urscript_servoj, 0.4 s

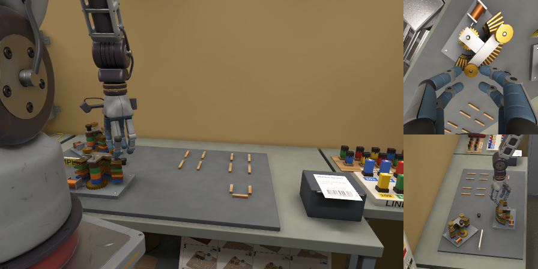R joints -23 33 123 0 25 -34, 653 177 117, -1 0 -100, 55 83 0, 32, tips 18 -24 147, 18 24 146, -18 23 146, -18 -23 146. Torso joints 498. Base. Camera 84 -312 388, 87 38 -31, 40 -92 1
servoj([-0.3992, 0.5716, 2.1393, 0.0016, 0.4365, -0.5853])
rq_move(191)
set_thumb([0.018, -0.024, 0.147])
set_index([0.018, 0.024, 0.146])
set_middle([-0.018, 0.023, 0.146])
set_ring([-0.018, -0.023, 0.146])
set_torso([0.498])
set_base([0.000, 0.000, 0.0000])

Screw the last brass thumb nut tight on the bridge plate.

servoj([-0.4317, 0.5817, 2.1157, -0.0102, 0.4494, -1.5104])
set_middle([-0.018, 0.023, 0.147])
set_ring([-0.018, -0.023, 0.147])
